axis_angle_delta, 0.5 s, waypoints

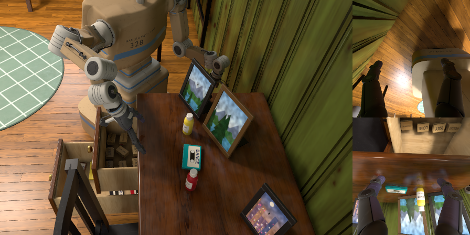R 534 -454 804, 35 35 -87, -70 71 1, 118, tips 0 -67 146, 0 67 147. L 394 245 410, -13 0 -99, 0 -100 0, 126, tips 0 75 146, 0 -74 147. Camera 1013 -960 1709, -37 54 -76, 77 64 8

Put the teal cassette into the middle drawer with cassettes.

right position: 17.1 7.0 -0.2; rotation: 0.34 -0.53 -0.78 26.2; gripper: 11.8; thumb: 0.0 0.0 0.0; index: 0.0 0.0 0.0
left position: 0.0 0.0 0.0
